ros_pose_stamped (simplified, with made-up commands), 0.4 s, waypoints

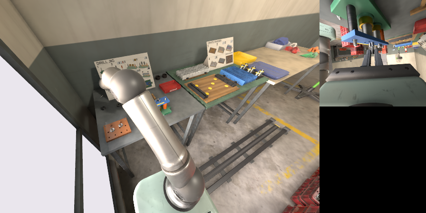R 511 30 146, -35 -79 -51, 90 -43 5, 10. Base. Head -22 46. Camera 7 120 599, 64 -26 -72, -37 -93 0
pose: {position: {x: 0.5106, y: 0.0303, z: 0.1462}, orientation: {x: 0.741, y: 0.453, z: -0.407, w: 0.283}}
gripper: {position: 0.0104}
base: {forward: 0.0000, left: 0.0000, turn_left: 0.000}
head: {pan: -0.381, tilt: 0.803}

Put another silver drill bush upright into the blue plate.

pose: {position: {x: 0.5008, y: 0.0239, z: 0.1368}, orientation: {x: 0.726, y: 0.470, z: -0.422, w: 0.271}}
gripper: {position: 0.0003}
base: {forward: 0.0000, left: -0.0001, turn_left: 0.000}
head: {pan: -0.379, tilt: 0.803}
